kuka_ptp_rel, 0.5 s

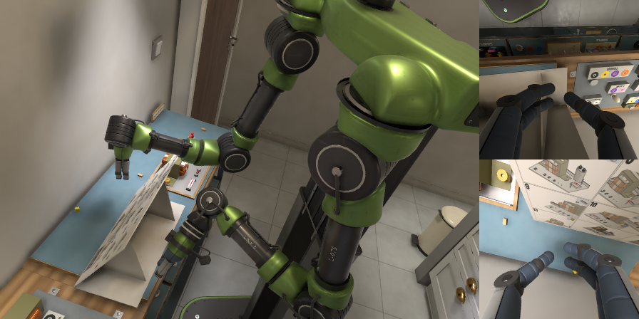R joints -4 7 100 -42 -105 -98, 500 -258 184, 0 0 -100, 1 100 0, 13, tips 0 -16 146, 12 15 147, -12 14 146. L joints -47 -20 122 -53 -99 -75, 360 104 182, 34 -1 -94, 45 88 16, 13, tips 0 16 145, 12 -14 147, -12 -14 146. Torso joints 832. Base. Camera 399 634 1021, -23 -75 -62, -97 13 21

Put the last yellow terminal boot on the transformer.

R: PTP_REL {A1 -0.60, A2 0.25, A3 -0.27, A4 -0.27, A5 -0.38, A6 0.36}
R: GRIP(13.0)
L: PTP_REL {A1 0.88, A2 -0.38, A3 0.21, A4 0.32, A5 0.83, A6 -0.27}
SET_base({forward -0.3, left -1.1, turn_left -0.07})
